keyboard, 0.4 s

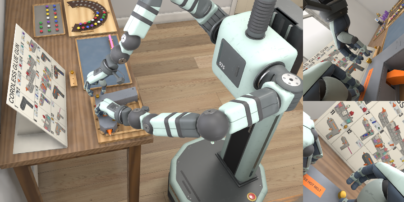R -169 1013 983, 1 100 -1, -100 1 -9, 26, tips 12 20 104, 20 59 106, 5 59 105, -8 34 56. L -137 1034 900, -42 86 30, 69 52 -51, 0, tips 11 -40 102, 18 -40 105, 3 -43 106, -11 -42 102. Base. Camera 1096, 3 73 68, 100 -4 0

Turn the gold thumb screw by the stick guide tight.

R> w1 q43
